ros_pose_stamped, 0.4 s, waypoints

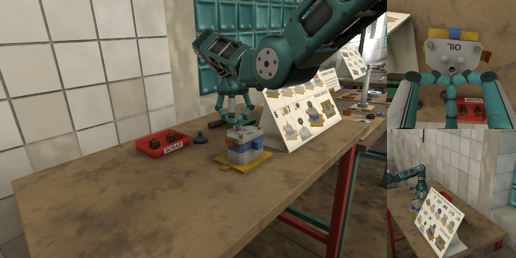R 570 -121 109, -1 0 -100, 32 95 0, 5, tips 0 -11 135, 9 5 136, -10 6 136. Base. Camera 67 351 346, 79 -51 -34, -56 -82 -8
pose: {position: {x: 0.5704, y: -0.1212, z: 0.1090}, orientation: {x: -0.162, y: -0.987, z: -0.001, w: 0.004}}
gripper: {position: 0.0053}
thumb: {thumb_x: 0.0000, thumb_y: -0.0109, thumb_z: 0.1351}
index: {index_x: 0.0094, index_y: 0.0054, index_z: 0.1356}
middle: {middle_x: -0.0096, middle_y: 0.0056, middle_z: 0.1356}
base: {forward: 0.0000, left: 0.0000, turn_left: 0.000}

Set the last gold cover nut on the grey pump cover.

pose: {position: {x: 0.5710, y: -0.1209, z: 0.0987}, orientation: {x: -0.167, y: -0.986, z: -0.003, w: 0.000}}
gripper: {position: 0.0000}
thumb: {thumb_x: 0.0000, thumb_y: -0.0047, thumb_z: 0.1310}
index: {index_x: 0.0004, index_y: 0.0004, index_z: 0.1294}
middle: {middle_x: -0.0007, middle_y: 0.0006, middle_z: 0.1293}
base: {forward: 0.0002, left: 0.0000, turn_left: 0.000}
